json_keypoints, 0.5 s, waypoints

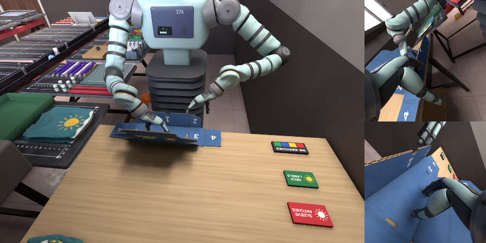R 466 -21 16, 14 1 -99, 3 100 1, 49, tips 13 8 105, 18 70 106, 3 70 105. L 332 135 38, 8 -16 -98, -45 87 -18, 81, tips 13 10 103, 18 -89 104, 3 -90 105. Base. Camera 1010 164 562, -76 -11 -64, -12 99 -3
{"right": {"points": [449.7, -22.2, 134.5, 465.5, -56.1, 15.3, 467.4, 13.2, 16.0], "thumb": [12.9, 8.1, 105.0], "index": [17.7, 69.7, 105.6], "middle": [3.4, 70.4, 105.2]}, "left": {"points": [322.1, 154.4, 156.0, 308.9, 178.5, 28.8, 354.5, 90.7, 47.2], "thumb": [12.8, 10.2, 103.0], "index": [18.0, -89.0, 104.0], "middle": [3.4, -90.5, 105.0]}, "base": [0.0, 0.0, 0.000]}

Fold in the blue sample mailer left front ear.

{"right": {"points": [449.7, -22.4, 125.2, 465.2, -60.7, 6.4, 466.7, 14.5, 6.1], "thumb": [14.8, 5.0, 104.0], "index": [18.7, 76.7, 104.5], "middle": [3.3, 70.3, 105.2]}, "left": {"points": [340.5, 189.1, 139.4, 292.8, 183.7, 18.5, 359.3, 110.6, 37.4], "thumb": [12.9, 10.2, 102.9], "index": [18.0, -89.1, 104.0], "middle": [2.8, -90.3, 105.0]}, "base": [0.2, 0.1, 0.000]}
